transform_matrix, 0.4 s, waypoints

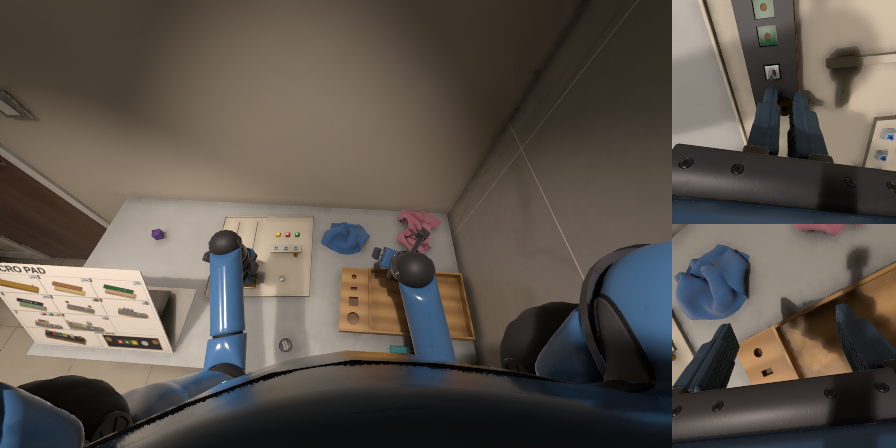R 384 -214 162, 49 -9 -87, -47 -86 -18, 94. L 440 227 43, 0 0 -100, 91 -41 0, 14. Base. Camera 99 -10 840, 53 -7 -84, -14 -99 0
right matrix: 0.733 -0.468 0.494 0.384 -0.495 -0.865 -0.085 -0.214 0.467 -0.182 -0.865 0.162; gripper: 0.094
left matrix: 0.408 0.913 -0.003 0.440 0.913 -0.408 -0.003 0.227 -0.004 -0.001 -1.000 0.043; gripper: 0.014
base: 0.000 0.000 0.000

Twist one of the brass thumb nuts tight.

right matrix: 0.738 -0.465 0.489 0.384 -0.493 -0.866 -0.081 -0.214 0.461 -0.181 -0.869 0.162
left matrix: 0.959 0.283 -0.002 0.440 0.283 -0.959 -0.003 0.227 -0.003 0.003 -1.000 0.043; gripper: 0.029
